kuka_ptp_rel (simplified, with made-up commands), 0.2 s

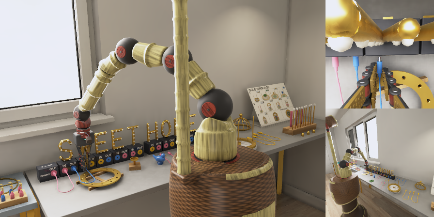R joints -26 42 28 69 -2 37 28, 656 304 47, 6 0 -100, 0 -100 0, 10. Torso joints 244. Base. Camera -811 771 671, 82 -52 -22, -54 -84 -3

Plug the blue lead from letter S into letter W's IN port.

PTP_REL {A1 0.04, A2 0.13, A3 0.00, A4 -0.09, A5 0.01, A6 -0.04, A7 -0.04}
GRIP(0.0)
